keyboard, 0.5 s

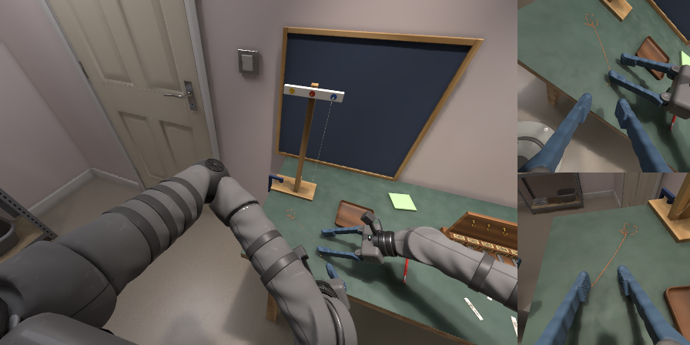R 210 610 342, -72 59 36, 40 -7 91, 46. L 159 566 229, 26 73 63, 94 -35 2, 40. Camera 633, 0 68 74, 100 0 0

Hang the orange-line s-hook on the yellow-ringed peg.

R> a13 s48 e3 L> d1 f25 s23 i3 e18 j16
